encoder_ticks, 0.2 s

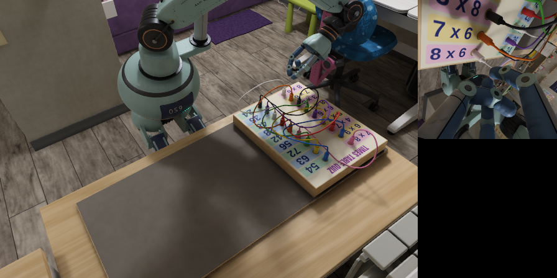R joints -55 44 74 -30 100 163, 315 315 120, -5 -74 -67, -10 -66 75, 19, tips 0 28 102, 10 6 147, -10 6 146. Torso joints 120. Base. Camera 948 -387 780, -61 34 -72, 54 84 -7
1418,2553,2896,1702,3184,3906,19,0,28,102,10,6,147,-10,6,146,120,0,0,2048

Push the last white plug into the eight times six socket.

1419,2448,2929,1741,3150,3880,18,0,28,102,11,6,147,-10,6,146,120,0,0,2048
